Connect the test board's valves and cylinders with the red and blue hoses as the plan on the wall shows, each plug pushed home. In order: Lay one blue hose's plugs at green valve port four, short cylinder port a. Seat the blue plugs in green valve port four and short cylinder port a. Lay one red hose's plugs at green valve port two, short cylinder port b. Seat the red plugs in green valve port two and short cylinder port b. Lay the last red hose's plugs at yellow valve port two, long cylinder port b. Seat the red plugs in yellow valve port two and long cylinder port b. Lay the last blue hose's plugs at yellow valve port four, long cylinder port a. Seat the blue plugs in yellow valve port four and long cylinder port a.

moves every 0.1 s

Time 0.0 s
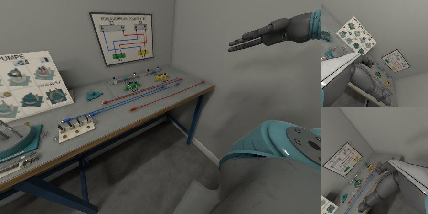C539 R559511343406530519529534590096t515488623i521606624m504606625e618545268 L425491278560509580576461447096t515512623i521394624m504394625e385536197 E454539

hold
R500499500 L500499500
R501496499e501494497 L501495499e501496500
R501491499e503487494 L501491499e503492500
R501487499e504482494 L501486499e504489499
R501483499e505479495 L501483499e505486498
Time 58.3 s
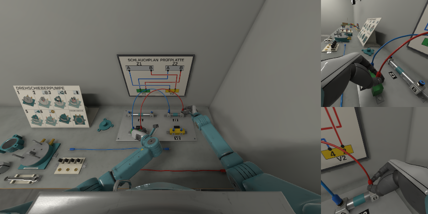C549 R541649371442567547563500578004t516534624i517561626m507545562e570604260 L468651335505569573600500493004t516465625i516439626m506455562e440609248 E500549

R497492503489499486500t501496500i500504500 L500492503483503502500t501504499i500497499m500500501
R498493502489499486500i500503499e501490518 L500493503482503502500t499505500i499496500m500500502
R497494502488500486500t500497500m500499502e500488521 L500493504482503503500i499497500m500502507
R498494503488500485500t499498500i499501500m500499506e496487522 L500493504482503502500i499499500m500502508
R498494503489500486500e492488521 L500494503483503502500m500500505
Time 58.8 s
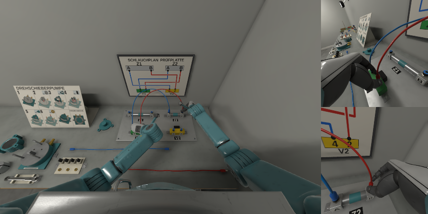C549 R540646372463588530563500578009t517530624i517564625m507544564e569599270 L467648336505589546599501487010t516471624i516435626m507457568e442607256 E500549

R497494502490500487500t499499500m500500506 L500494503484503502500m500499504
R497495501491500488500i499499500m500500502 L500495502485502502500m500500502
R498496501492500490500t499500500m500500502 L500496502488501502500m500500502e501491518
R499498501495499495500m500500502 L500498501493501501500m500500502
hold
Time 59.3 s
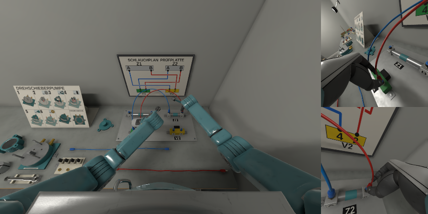C549 R540644372480597516562500578010t516529624i515564626m507544570e564594278 L468646336503597524599501483011t516471625i515435626m507456572e444603264 E500549

R500500500500500500500m500500502 Lm500500502
Rm500500502
Rm500500502
Rm500500502
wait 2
R499501500t500504500i501494500 L500500502t499495500i500506500
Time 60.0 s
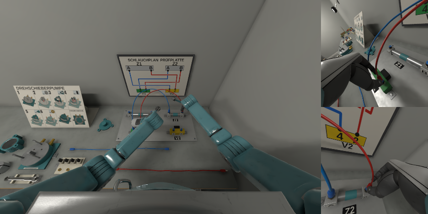C549 R540644372480597516562500578010t515529624i515564626m507544574e564594278 L467646336504597524599500483011t516471625i515435626m507456574e444603264 E500549

R498502501499500499500 L499500503
Rt500504500i501494500 Lt500495500i501506500
Rt500504500i501494500 L499500501t500495500i501506500
Rt499504500i500494500 Lt500495500i500506500
Ri500499499 Lt500495500i500506500
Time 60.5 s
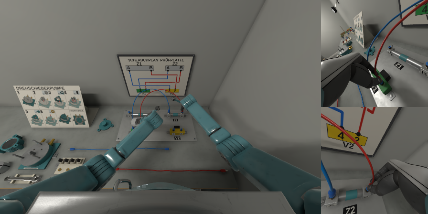C549 R539644373481597515562500578001t516534624i516557626m507544574e563593279 L467646337504597524599500483001t515465625i516442626m507456574e444603265 E500549

R501501500t500502500 Lt501494498i501508497
R502502500t501507498i502490497 L499502499t501493497m500500499
R502503499m500500498 L499504498t501490497i502510496m500500498
R502505499 L500505498m500500497
R501507498 L500506498500500500500
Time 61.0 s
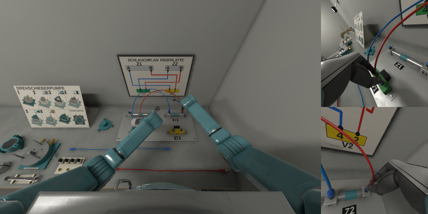C549 R540645373481597515562500578000t516535625i517554626m507544572e563593279 L467646337504597525599500483000t516464625i516445626m507456572e444603264 E500549

R501509498m500500499 L500508498
hold
R501509499499500500500 L500508499
hold
hold
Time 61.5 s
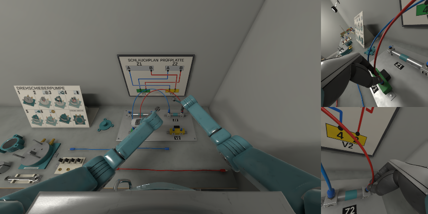C549 R540645373480597516562500578000t516535625i517553626m507544571e563594279 L467646337504597525599501483000t516463625i517444626m507456571e444603264 E500549

hold
hold
R502507500 L499508500
R503506501 L498509500
R503507500 L498512499
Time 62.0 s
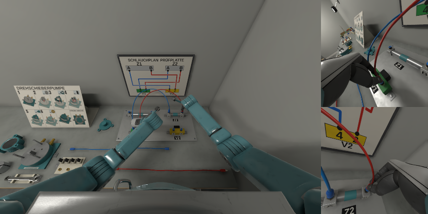C549 R540645373480597516562500578000t516534625i517553626m507544571e564593279 L467646337504597526599500483000t516463625i517444626m507456571e444603264 E500549

R502510499 L499515498
R501513499 L499517497
R501516498 L499519497
R501518498
R502520497
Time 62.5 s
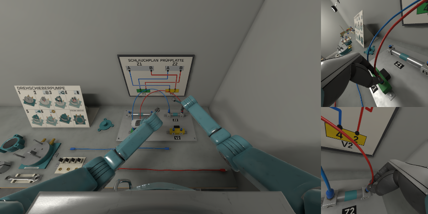C548 R540646374480597517562499578000t517534625i517553626m507544571e563593280 L467648337504596526599500483000t517464625i517444626m507456571e444604264 E500549

L499509500
L499504500
R501510498 L499504501
R500505499
R500504499
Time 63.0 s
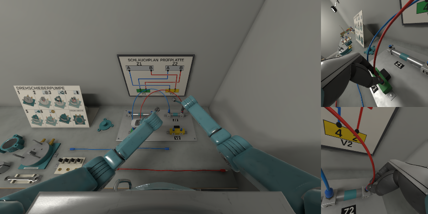C549 R540646373480597516562500578000t517534625i517553626m507544571e563594279 L467647336504597525599500483000t516464625i517445626m507456571e444604264 E500549

hold
hold
hold
hold
Rt499507498i500494498 Lt500492498i501508498
Rt499502499i499501499m500500501 Lt499498498i500501499m500500501
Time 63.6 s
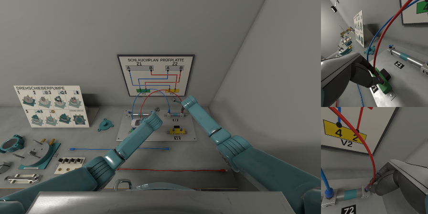C549 R540646373480597516562500578000t516535625i517554626m507544571e563594279 L467647336504597525599500483000t516464625i516445626m507456571e444604264 E500549

Rt499496500i499508500m499500502 Lt499505499i499493499m500500503
Rt499494500i499511500m499500503 Lt499507499i499491499
Rt499494500i499511500 Lt499507500i499490500
Rt499495500m500500501 Lt499505500
Rt499499500i499502500 Lt500502500i500498500
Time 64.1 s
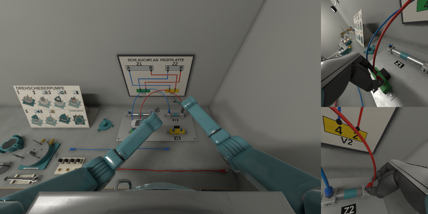C549 R541647372481597515562500578011t515528624i516565625m506544574e563594278 L466648336504597524599500483011t515472624i515435625m507456574e444604263 E500549

Lt500500501
Rt500501500 Lt500499500
hold
R504495497500500499500 L499495496500501500500
R511486491499500497500 L496487488501502501500
R519482483498500494500 L491485483503505505500
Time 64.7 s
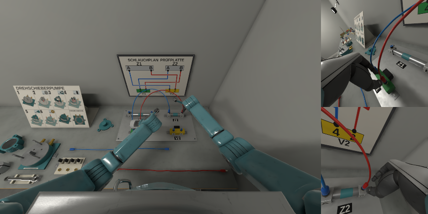C549 R543645371483597515562499578011t515529624i515565626m506544574e565595277 L466646334504597525598501482011t515471624i516435625m507456574e442605261 E500549

R525484476497501489500 L486488482505508509500
R526488474495501484500 L483495484506511511500e470505486
R523494475494500482500 L482502487506513512500
R521499476495500482500 L482506491507513512500
R520503477495501482500e510501494 L482509493507513512500
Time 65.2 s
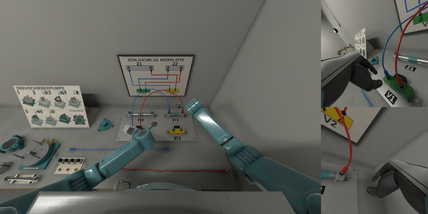C549 R557639356513599506561487578011t515529624i515565626m506544574e574597271 L456644326490592538589525462011t515471624i516435625m507456574e427607254 E500549

R519504478495501482500 L483511494507513512500
R518506480494500482500 L483513495507513512500
R517507480494501482500 L482514496507512512500
R517508481495501482500 L482515496507512512500
R515508482495500483500 L483514497507512512500
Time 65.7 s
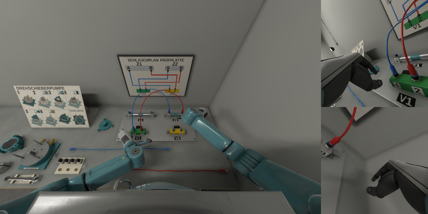C549 R568643345545589497556475579011t515529624i515565626m506544574e577598268 L446651324480583553570550448011t515471624i516435625m507456574e414606248 E500549

R514508484495500485500 L485513498506511510500
R512508486496501487500 L488512498505510508500
R509507489497501490500 L490510499504508507500
R506504492498500493500 L493507499503505505500
hold
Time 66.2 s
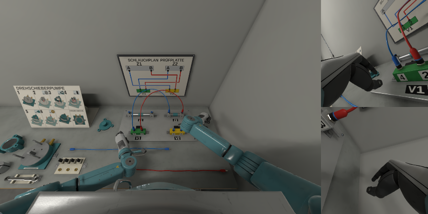C549 R574645339561579492550470581011t515529624i515565626m506544574e577600266 L440656324478575562555562444011t515471624i516435625m507456574e408604246 E500549

hold
hold
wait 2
B497501498
B488503492
B476506483
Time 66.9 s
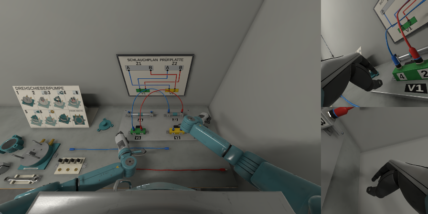C549 R574645338561579492551470581011t515529624i515565626m506544574e577599265 L440656324478576562555562444011t515471624i516435625m507456574e408604244 E500549

B464510474
B454513467
B447515463
B442516460
B441516458
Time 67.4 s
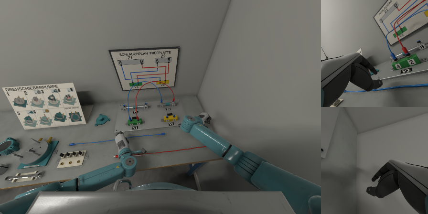C549 R574645339561579492551470581011t515529624i515565626m506544574e577600261 L440656324478576562555562444011t515471624i516435625m507456574e408604243 E500549

B443516458
B447515462
B453513467
B462510473
B473507480
